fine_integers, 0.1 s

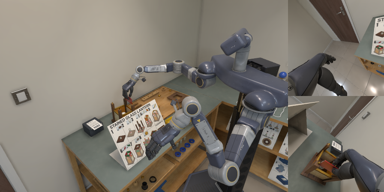R 549 -518 223, 6 -4 -100, 95 31 5, 0, tips 15 41 124, 24 53 126, 6 55 125, -11 42 56, -22 41 51. L 535 209 362, 0 0 -100, -100 0 0, 96, tips 15 12 123, 21 -106 124, 4 -106 125, -13 -107 122, -28 -104 102. Base. Camera 733 759 963, -20 -84 -49, -96 26 -4
54941,-51826,22319,18088,24835,87,0,1471,4050,12429,2438,5331,12552,587,5468,12488,-1053,4236,5615,-2190,4144,5118,53487,20924,36218,22208,-22207,-36,9600,1505,1199,12308,2110,-10567,12423,401,-10621,12529,-1254,-10687,12155,-2814,-10438,10222,0,0,0

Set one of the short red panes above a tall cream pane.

54956,-51831,21979,18089,24840,96,0,1662,5277,11997,2267,4680,12305,603,5113,12351,-1074,4262,5578,-2117,4063,5193,53482,20937,36219,22211,-22211,-39,9600,1505,1199,12308,2110,-10567,12423,401,-10621,12529,-1254,-10687,12155,-2814,-10438,10222,5,-6,-6
